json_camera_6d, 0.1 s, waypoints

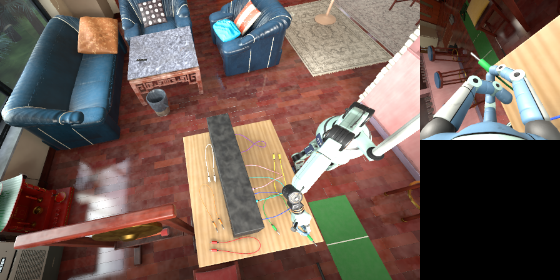R 503 485 972, 41 88 23, -24 -15 96, 14, tips 0 28 99, 6 3 145, -8 6 146. Base. Camera 1254, -9 -51 -86
{"arm": {"position": [0.503, 0.485, 0.972], "rotation": [-0.880, 0.452, -0.147, -0.235, -0.145, 0.961], "gripper": 0.014, "thumb": [0.000, 0.028, 0.099], "index": [0.006, 0.003, 0.145], "middle": [-0.008, 0.006, 0.146]}, "base": [0.000, 0.000, 0.000]}

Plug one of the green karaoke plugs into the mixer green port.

{"arm": {"position": [0.526, 0.464, 0.939], "rotation": [-0.871, 0.476, -0.124, -0.177, -0.068, 0.982], "gripper": 0.017, "thumb": [0.000, 0.028, 0.099], "index": [-0.010, 0.002, 0.136], "middle": [0.010, 0.003, 0.136]}, "base": [0.000, 0.000, 0.000]}
